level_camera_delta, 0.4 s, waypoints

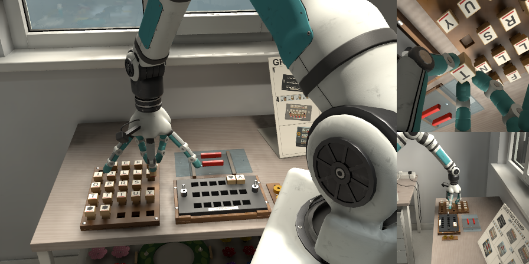R -115 516 790, 0 100 1, -9 -1 100, 23, tips 0 -20 147, 106 -35 134, 11 16 146, -11 16 146, -107 -35 134. Base. Camera 1350, 0 48 88, 100 1 0

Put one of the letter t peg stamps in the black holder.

R591489507499500500497t500503500i500500500m499499500r501499499l500500500 B500500500
